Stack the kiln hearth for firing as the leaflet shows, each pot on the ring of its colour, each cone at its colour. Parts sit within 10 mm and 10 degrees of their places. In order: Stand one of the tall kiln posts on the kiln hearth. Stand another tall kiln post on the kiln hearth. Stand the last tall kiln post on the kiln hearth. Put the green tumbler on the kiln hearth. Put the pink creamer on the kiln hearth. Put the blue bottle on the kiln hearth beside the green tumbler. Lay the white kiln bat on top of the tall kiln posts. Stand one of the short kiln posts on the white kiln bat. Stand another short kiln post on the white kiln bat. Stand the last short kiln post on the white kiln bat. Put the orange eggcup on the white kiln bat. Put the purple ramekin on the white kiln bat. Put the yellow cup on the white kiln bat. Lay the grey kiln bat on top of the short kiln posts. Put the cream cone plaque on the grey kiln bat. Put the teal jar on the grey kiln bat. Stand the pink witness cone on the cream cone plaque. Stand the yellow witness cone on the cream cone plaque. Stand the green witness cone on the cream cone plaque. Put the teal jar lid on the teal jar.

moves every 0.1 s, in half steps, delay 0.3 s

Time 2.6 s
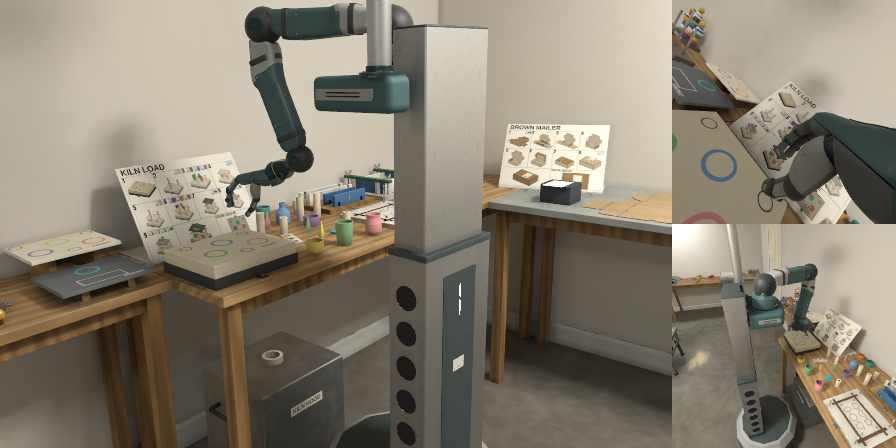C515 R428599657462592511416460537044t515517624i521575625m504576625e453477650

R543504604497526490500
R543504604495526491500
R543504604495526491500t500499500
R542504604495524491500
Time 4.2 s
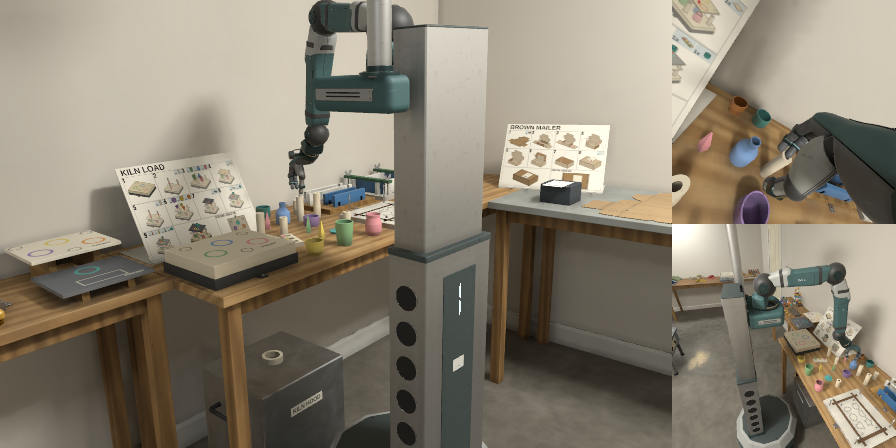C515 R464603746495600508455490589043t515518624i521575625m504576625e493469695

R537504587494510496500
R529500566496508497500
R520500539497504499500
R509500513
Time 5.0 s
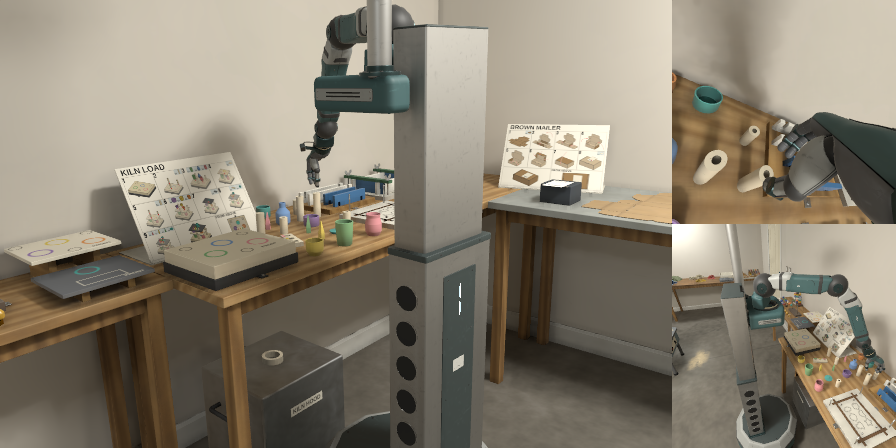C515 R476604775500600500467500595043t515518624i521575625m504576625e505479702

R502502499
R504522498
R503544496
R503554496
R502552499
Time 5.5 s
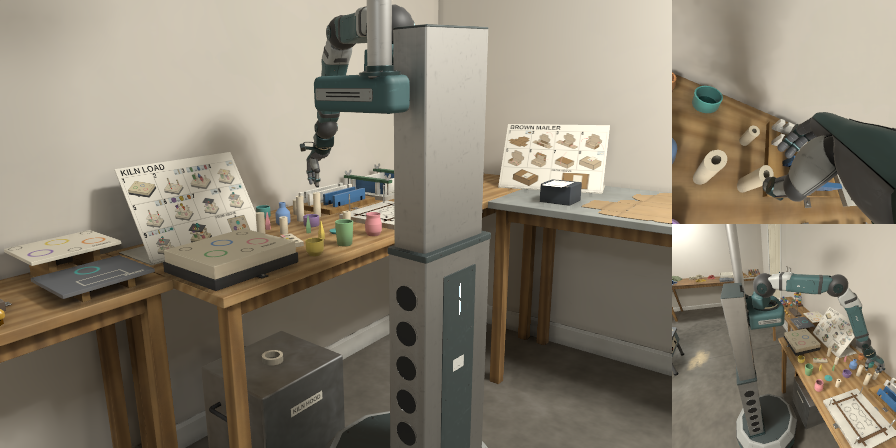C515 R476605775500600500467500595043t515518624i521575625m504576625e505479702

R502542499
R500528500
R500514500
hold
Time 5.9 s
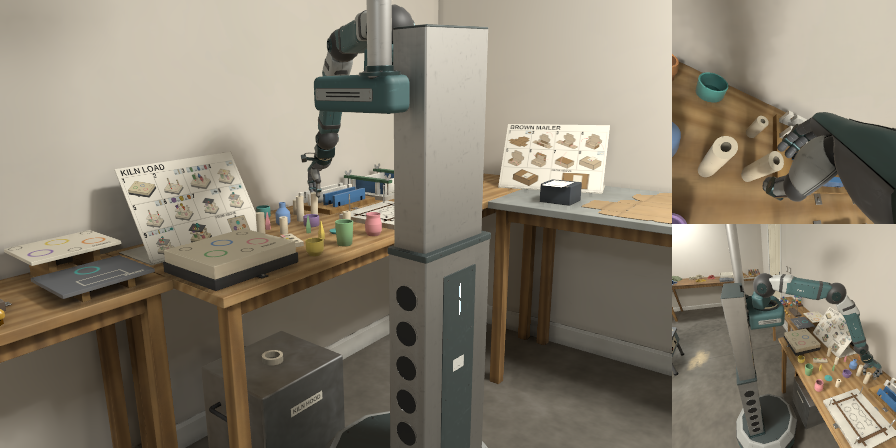C515 R477615774500600500467500595043t515518624i521575625m504576625e505489702

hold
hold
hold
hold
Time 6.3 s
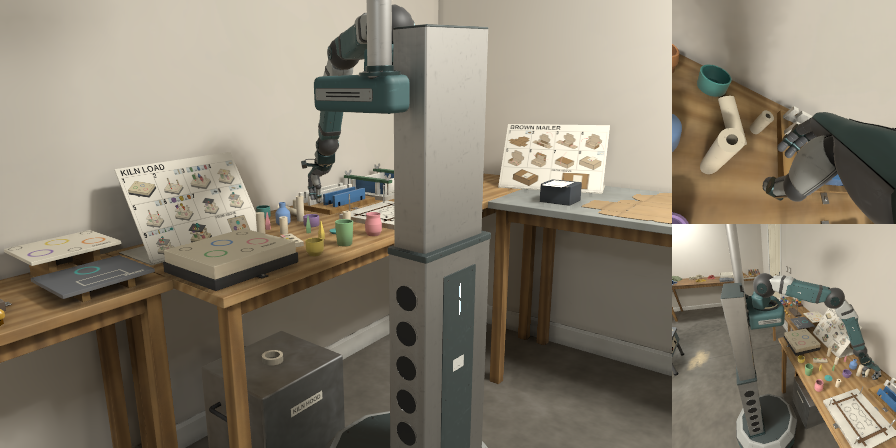C515 R477619774500600500467500595043t515518624i521575625m504576625e506494702

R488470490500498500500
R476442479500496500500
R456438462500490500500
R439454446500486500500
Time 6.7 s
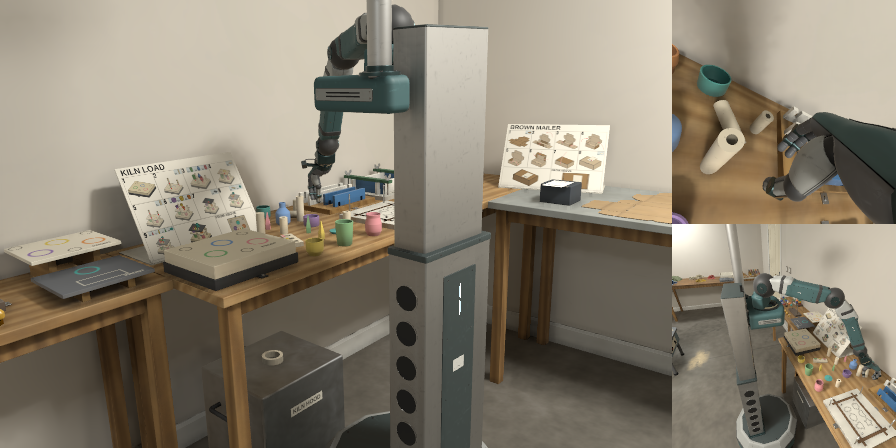C515 R477619774500600500467500595043t515518624i521575625m504576625e506493702

R442466451500488500500
R457478463500490500500
R477488480
hold
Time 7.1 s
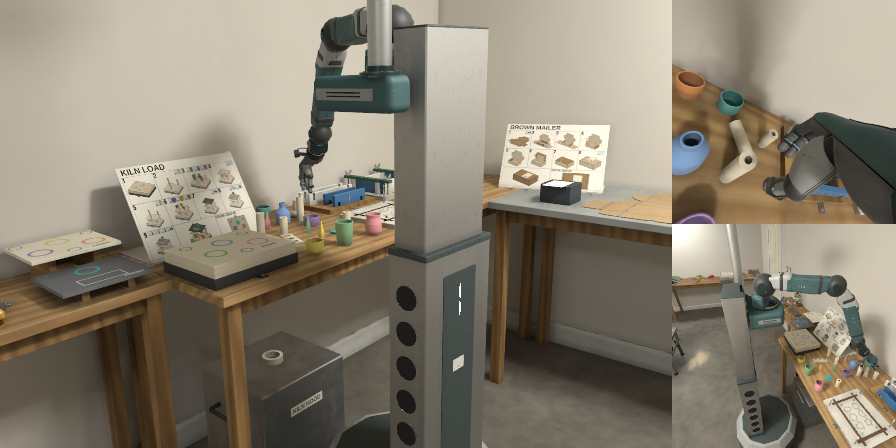C515 R468607766500600501461499592043t515518624i521575625m504576625e500479700

hold
hold
hold
R500524500
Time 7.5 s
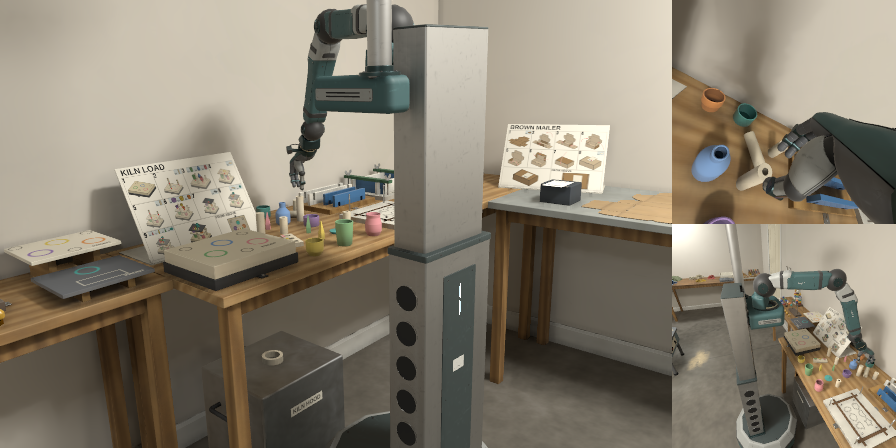C515 R462604762500600501457499590043t515518624i521575625m504576625e497475698

R500548500
R500556500
R500552500500500500500
R499540498
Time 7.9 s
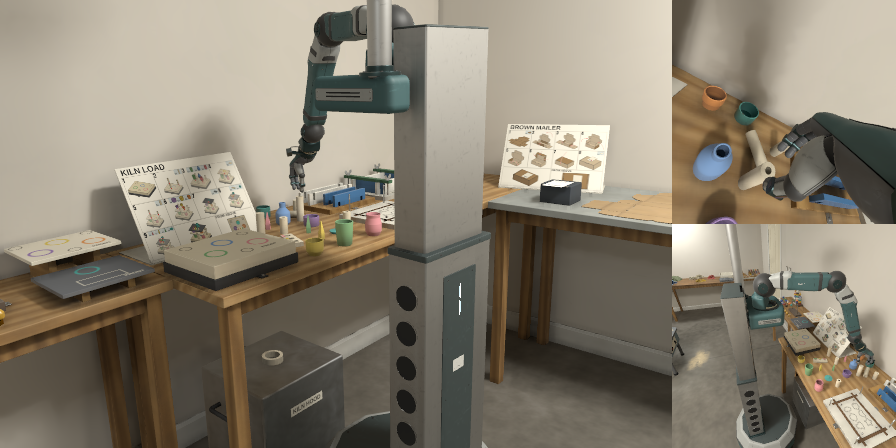C515 R462608761500600500457500590043t515518624i521575625m504576625e496477698

R500526500500500500500
R500514500
hold
hold
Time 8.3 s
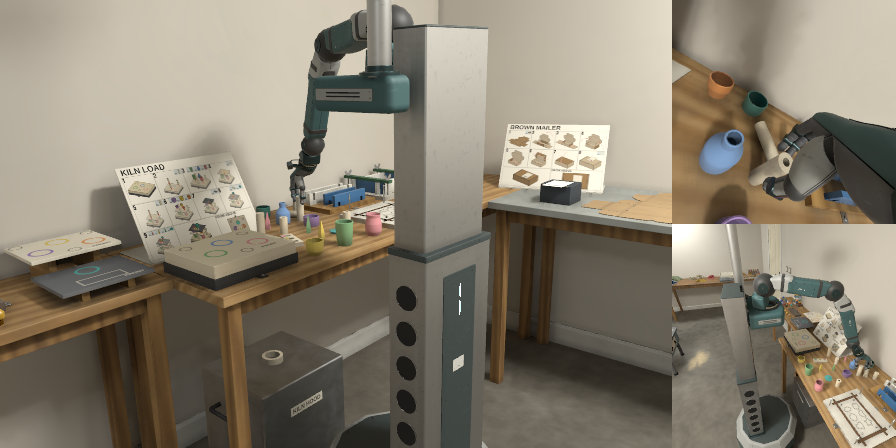C515 R462618761500600500457500590043t515518624i521575625m504576625e496488698

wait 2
Rt500505500i500495500m500495500
hold
Rm500495500
Rt500504500i500495500m500495500
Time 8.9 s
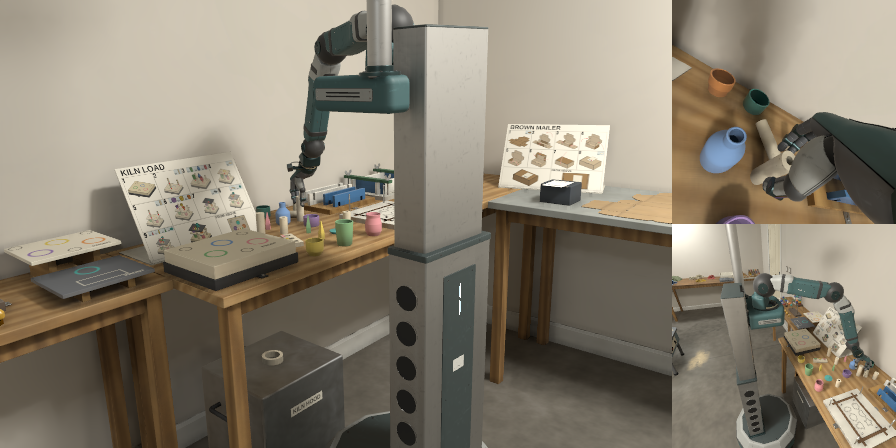C515 R462619761500600500457500590042t515518624i521575625m504576625e496490698

Rm500495500
Rt500503500i500495500m500495500
Rt500504500i500495500m500495500
Ri500495500m500495500
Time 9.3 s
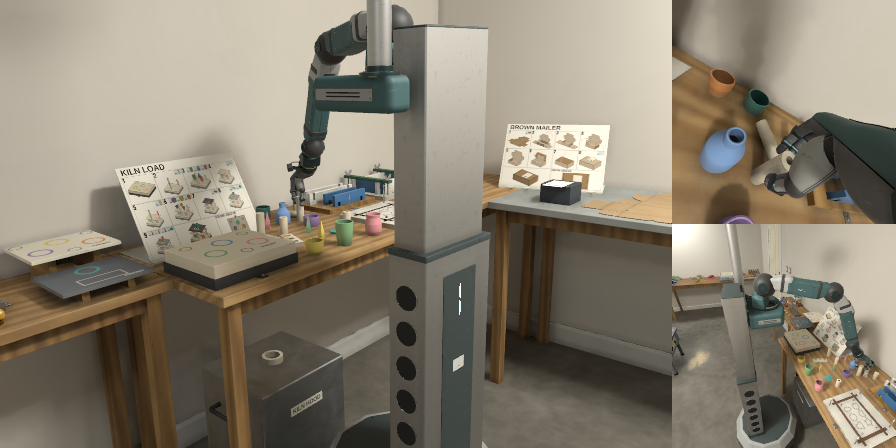C515 R462619761500600500457500590030t515524624i521569625m504569625e496490698

Rt500504500i500495500m500495500
Rt499500500i500499500m500499500
Rt500505499i500498499
Rt501509498i500496499m500499499
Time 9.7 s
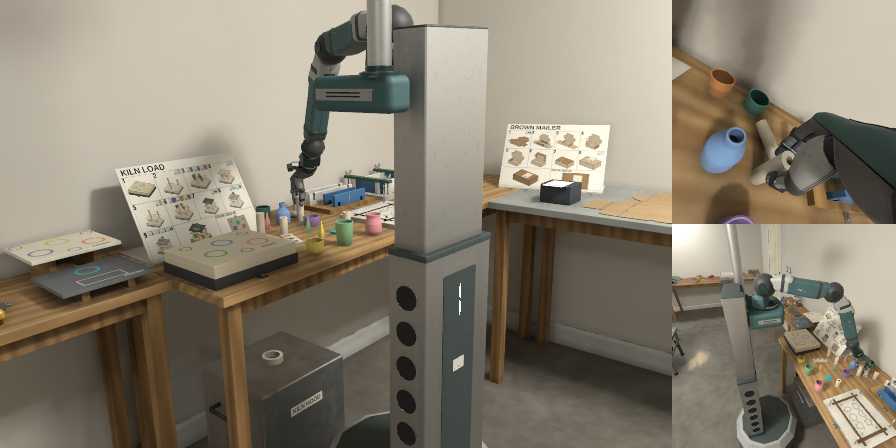C515 R462619761500600500457500590022t515527624i521564626m504563626e496490698

Ri500496499m500498499
Ri500494498m500496498
hold
Rt500508498m500496499
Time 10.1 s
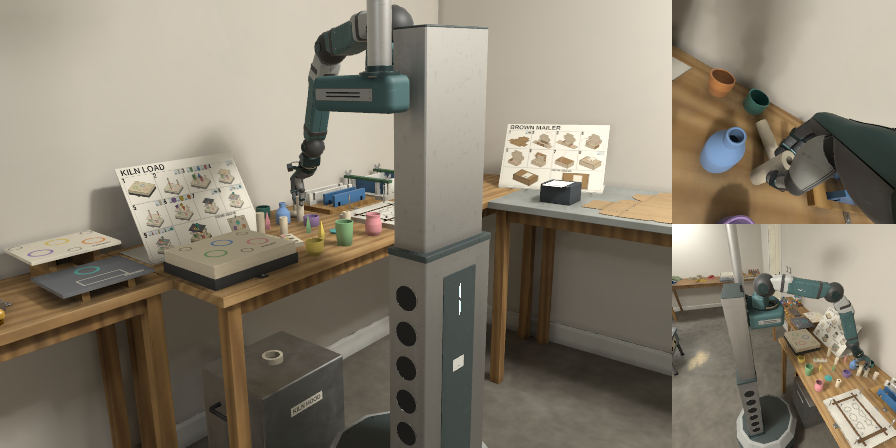C515 R462619761500600500457500590021t515528624i521563626m504563625e496490698

Ri499495499m500497499
R500480500
R500444500
R497418490
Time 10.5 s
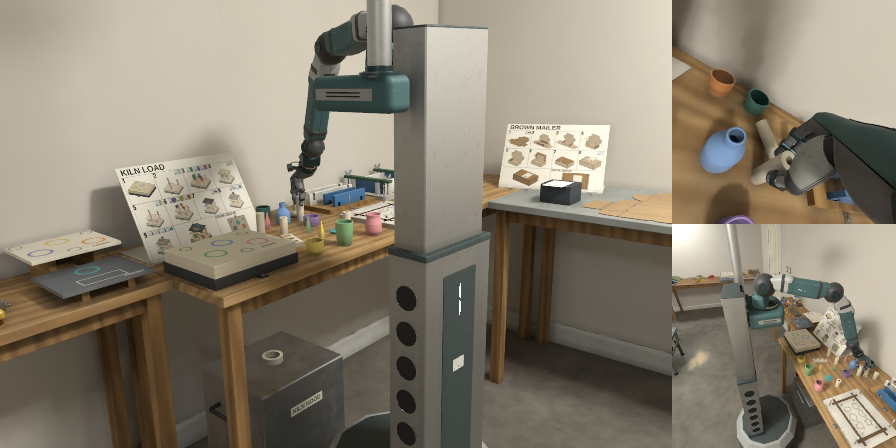C515 R462619761500600500457500590020t515528624i522563625m504562625e496490698

R494412470500496500500
R486430442499492498500
R479462414499490498500
R475486398500486500500
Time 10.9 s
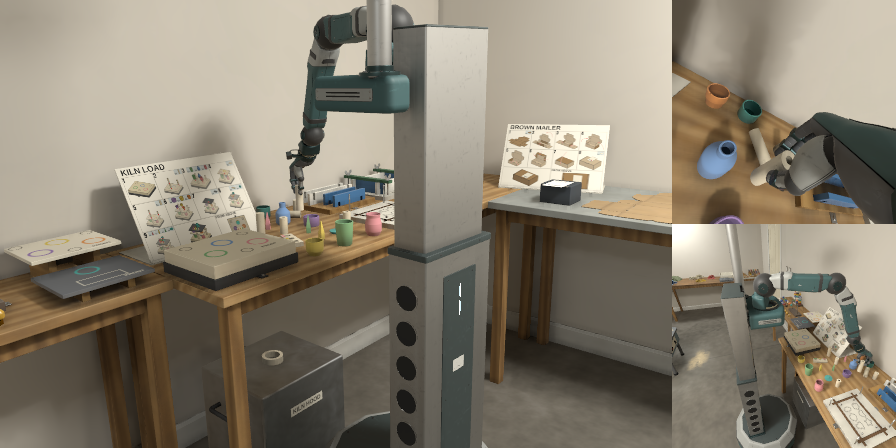C515 R462606760500600500456499590020t515528624i521563626m504562625e496479698

R474496395500486500500
R472498395497484499500
R472498395497484499500
R471500394500482500500
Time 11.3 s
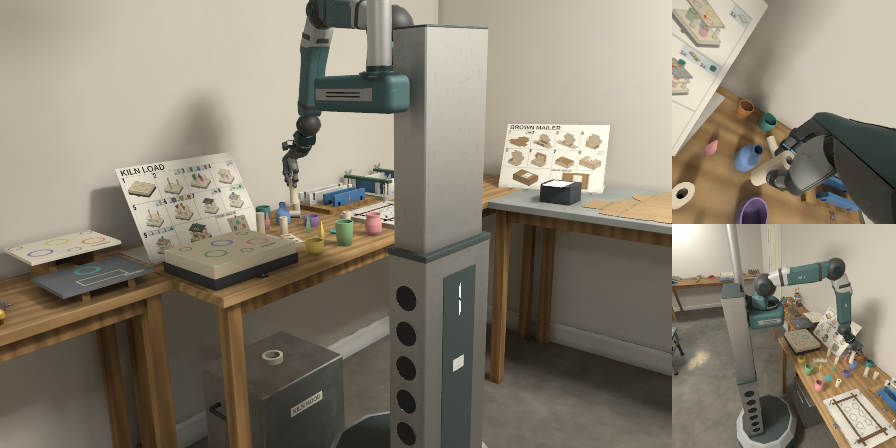C515 R457599741500600501448499586020t515528624i521563626m504562625e491464694

R470500392500480500500
R466500394498480501500
R463500395498478501500
R459498397499476498500
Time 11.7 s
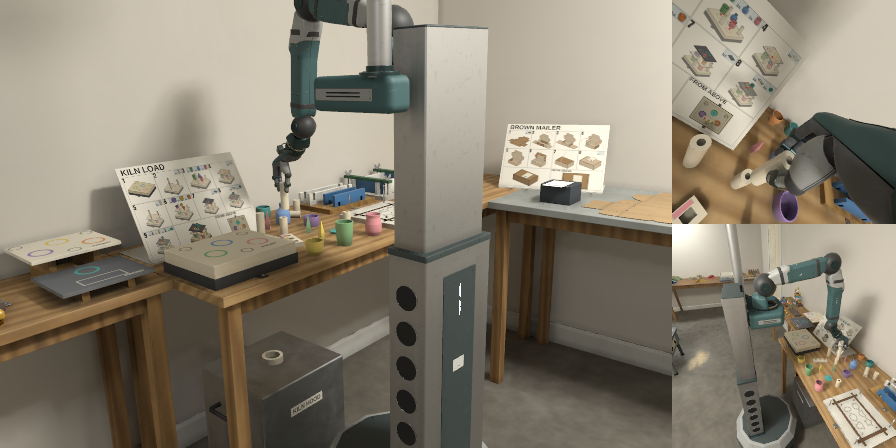C515 R452598718500600501437499578020t515528624i521563626m504562625e483459687

R455498397499474498500
R450498400498474501500
R446500402498474501500
R442500404498474501500
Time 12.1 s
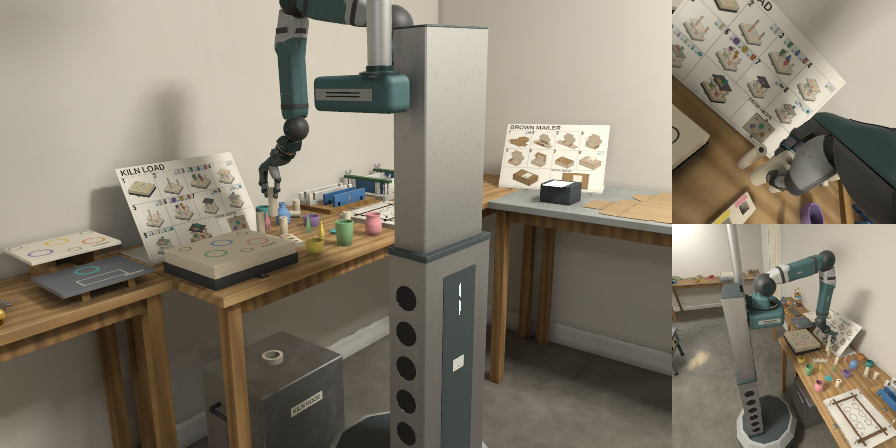C515 R444598696500600500425500566020t515528624i521563626m504562625e473458677

R439498405500474500500
R435498407500472500500
R432500409500474500500
R429500413498476501500
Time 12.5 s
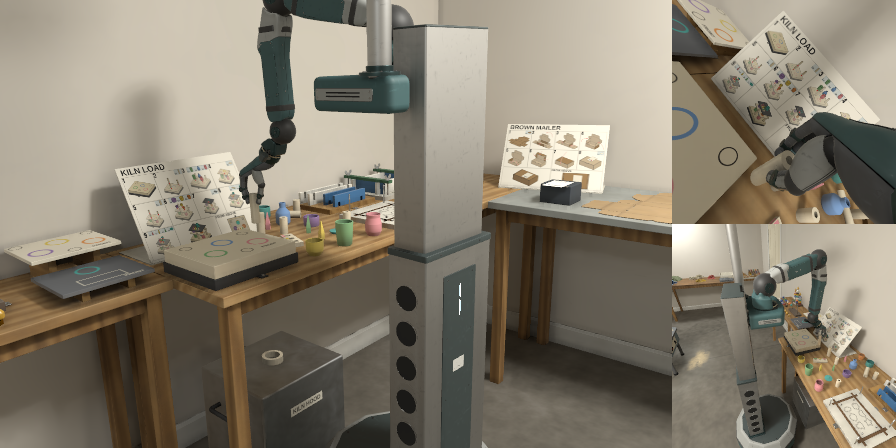C515 R432598675500600500413500550020t515528624i521563626m504562625e463457664

R426498416498476501500
R426498416500478500500
R427498418500478500500
R427498418498480501500
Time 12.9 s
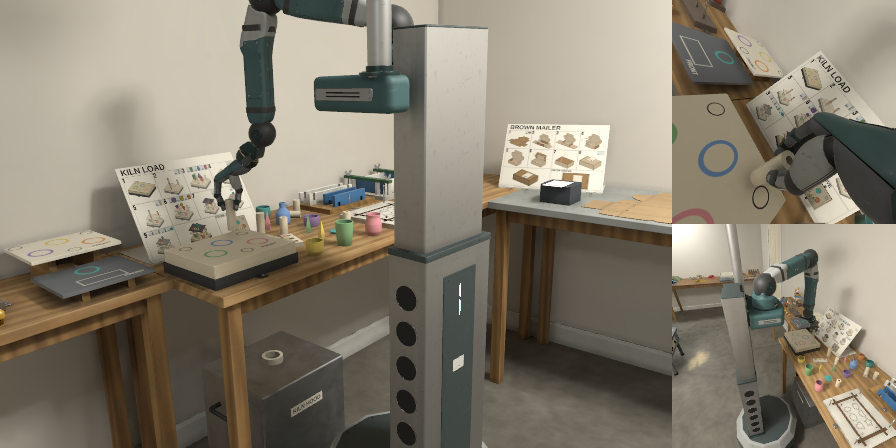C515 R417598656500600500405500532020t515528624i521563626m504562625e456458649

R428500420499482503500
R437500429501484502500
R451498444500488500500
R470498463500494500500
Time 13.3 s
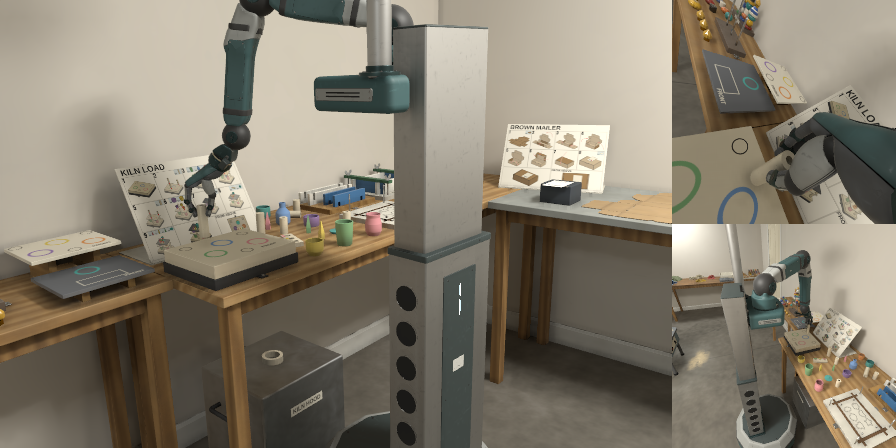C515 R401598639501600500401501516020t515528624i521563626m504562625e452460636

hold
R498498496
R500498500501500502500
hold
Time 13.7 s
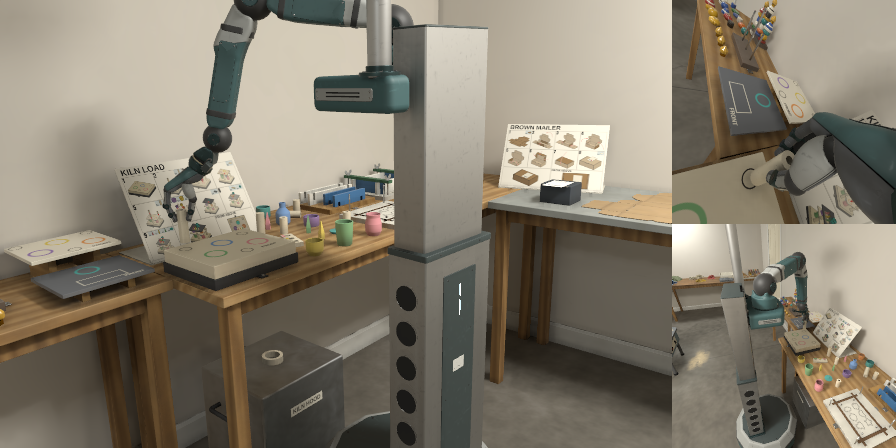C515 R392598629501600500400501508020t515528624i521563626m504562625e450462628

R500500500500500500500
hold
hold
R502510499498502501500
R504522498497504504500
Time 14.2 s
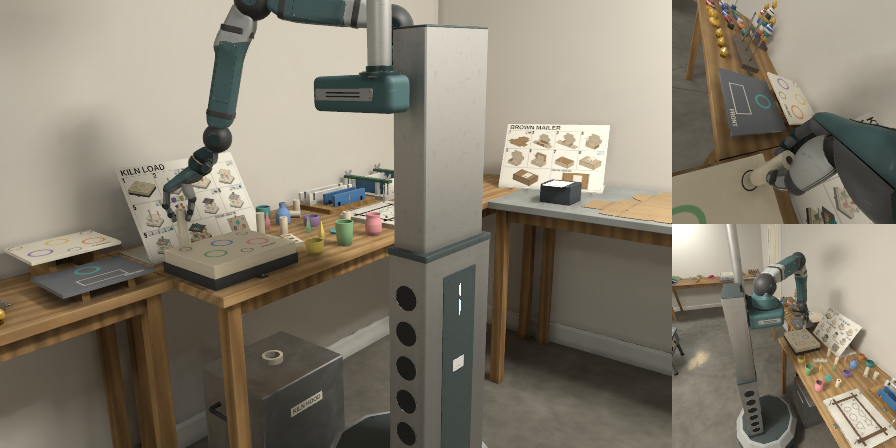C515 R392598629500600500400500508020t515528624i521563626m504562625e450462628

R504524498
R502518499
R500510500
hold
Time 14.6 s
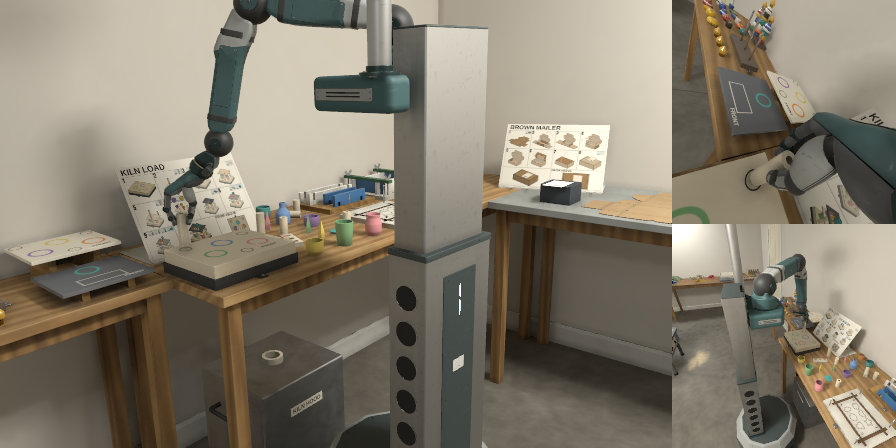C515 R392601629499600499400499510020t515528624i521563626m504562625e450465628

hold
Rt500506499i500495499m500498500
Rt500502500i500498500m500499500
Rt500499500i500501500m500501500
Rt500497500i500503500m500503500
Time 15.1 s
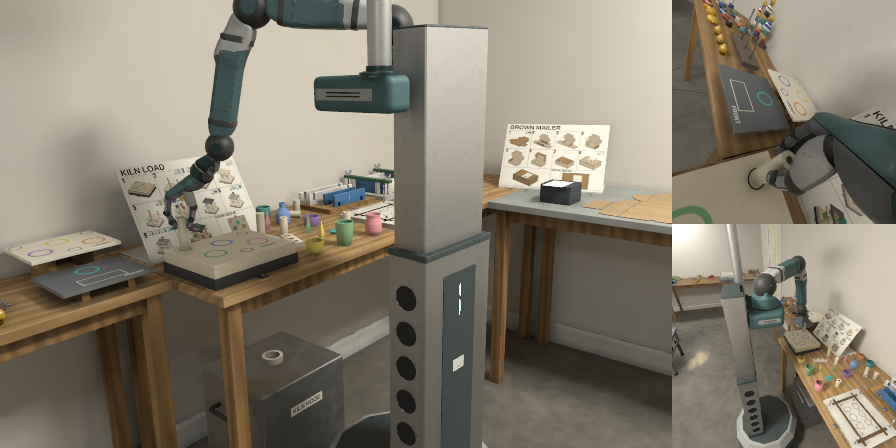C515 R392603628498600499400498510020t515528624i521563626m504562625e449467628

Rt500495500i500505500m500505500
Rt500491500i500512500m500511500
Rt500494500i500509500
Rt500497500
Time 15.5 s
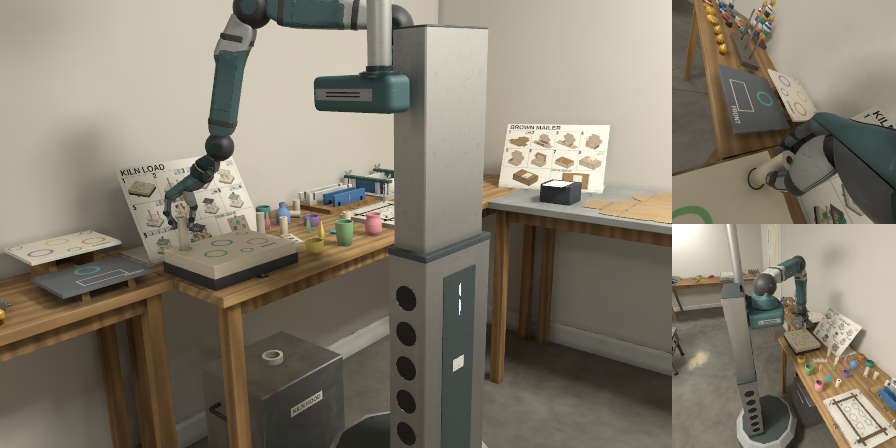C515 R392603628498600499400499510024t515525624i521565626m504565626e449467628

hold
hold
Ri500499500
hold
hold
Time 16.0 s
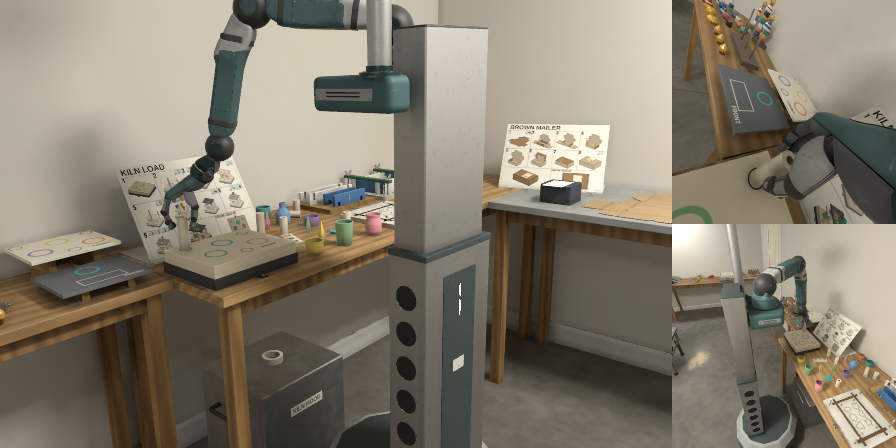C515 R392603628498600499400498510041t515519625i521574626m504575626e449467628

R502464504t500499500i500502500m501501500
R504434512500502500500
R513444543500510500500m500501500
R522474579499516498500
R526498596499520498500
R531510601500520500500
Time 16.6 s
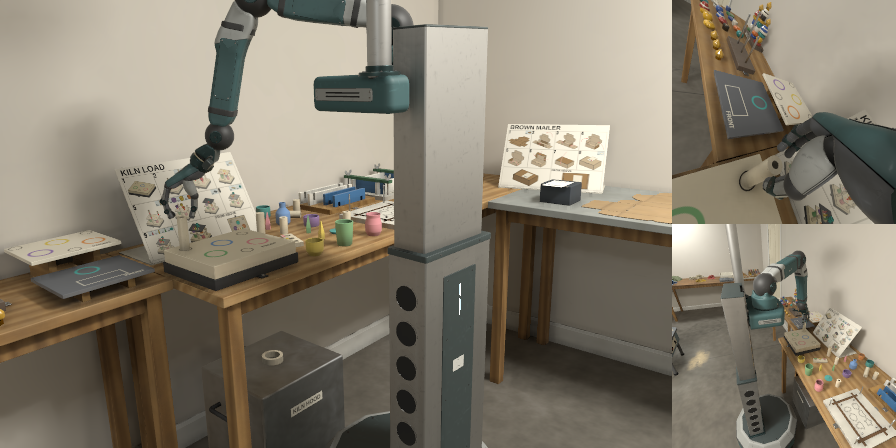C515 R393594631498600499401498511042t515518625i521576626m504576626e451461629

R537516600502520499500
R542516600502520499500
R547516597500522500500
R550516596500522500500
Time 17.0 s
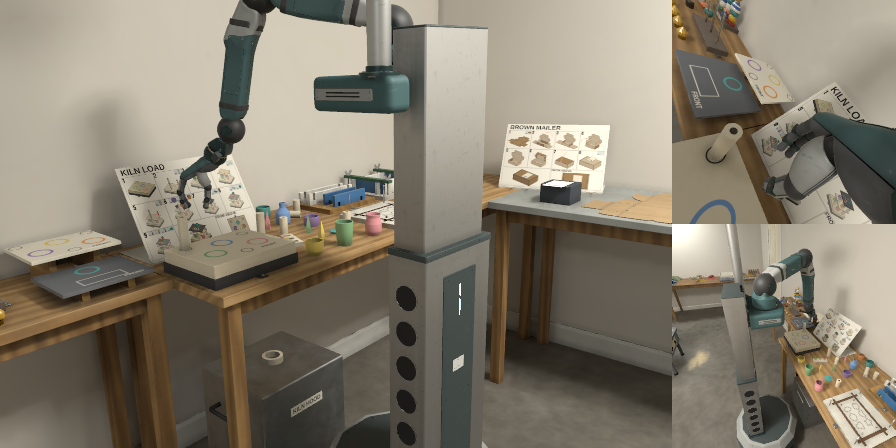C515 R399594651499600499403499526043t515518625i521576626m504576626e454458640

R555516595502522499500
R560516593501522497500
R563516589501522497500
R566516586502522499500
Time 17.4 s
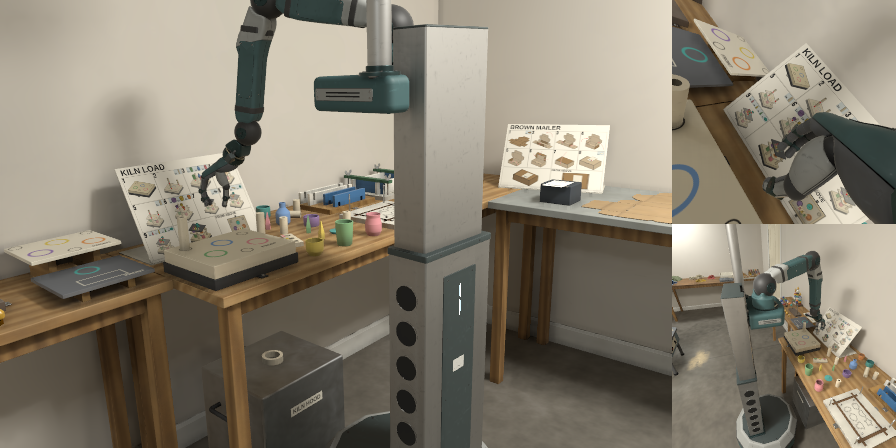C515 R409598671499600499409499542043t515518625i521576626m504576626e457460653

R568518582502522499500
R569516575502520499500
R557512561502516499500
R543508541500512500500
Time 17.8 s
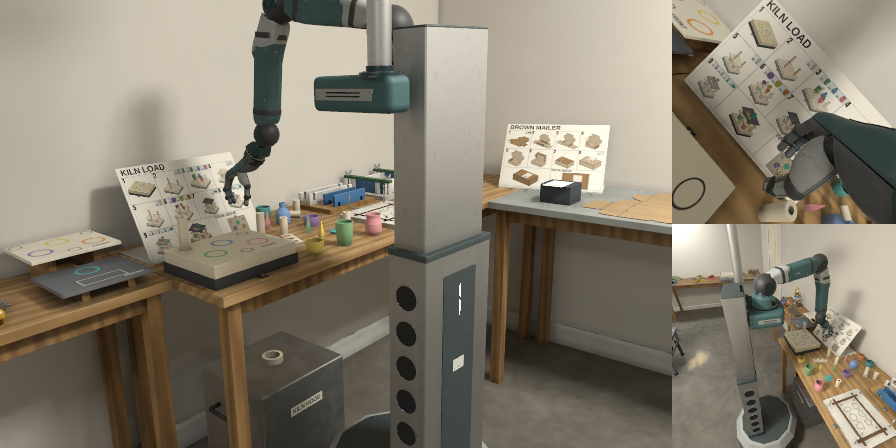C515 R423602690499600499417500556043t515518625i521576626m504576626e463462666

R524504521
R509502509
R502500504500500500500
R501500502
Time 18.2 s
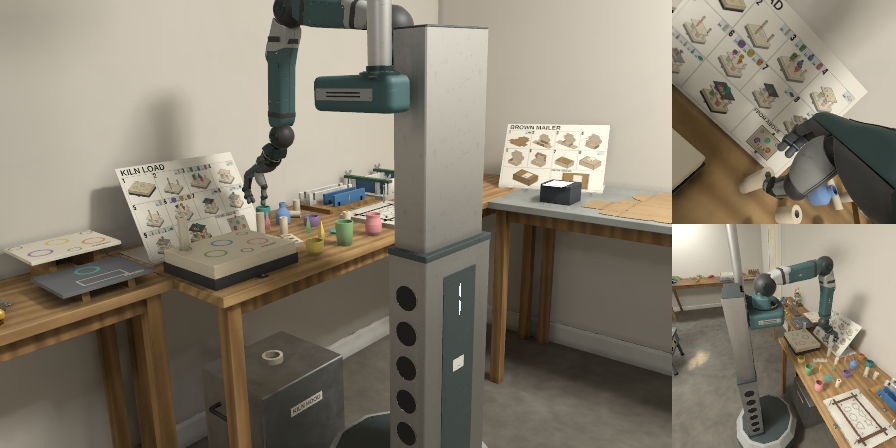C515 R434604701500600500424500565043t515518625i521576626m504576626e469464675

hold
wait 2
R502524499
R502548499
R500554500
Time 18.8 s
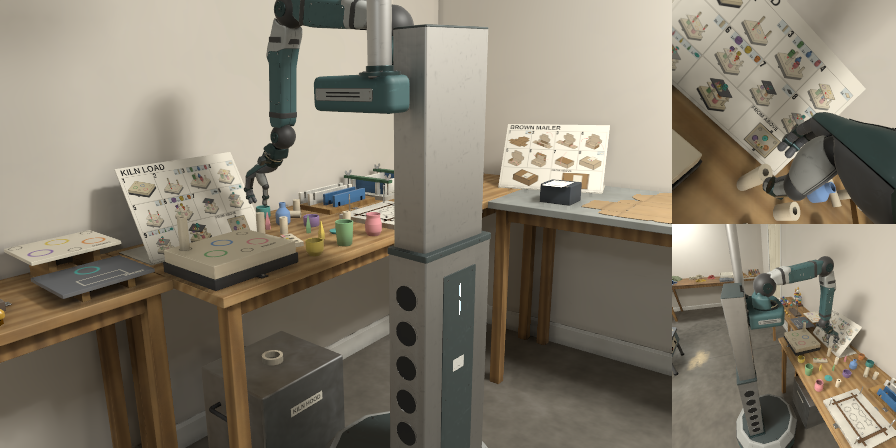C515 R434604701500600500424500565043t515518625i521576626m504576626e470465676

R498550501
R500540500
R502528499
R502514499
